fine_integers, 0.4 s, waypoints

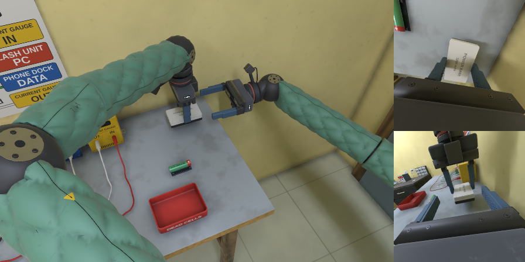R 855 422 79, -34 94 0, 94 34 0, 100. L 833 501 67, 0 0 -100, 93 37 0, 57. Camera 173 411 728, 66 5 -75, 4 -100 -4
85516,42207,7863,-9456,-13557,-9474,9987,83322,50090,6695,-17676,-25971,18,5720

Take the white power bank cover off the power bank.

84155,46161,6805,-9460,-13555,-9468,8687,83389,47992,9756,-17879,-25816,28,4734
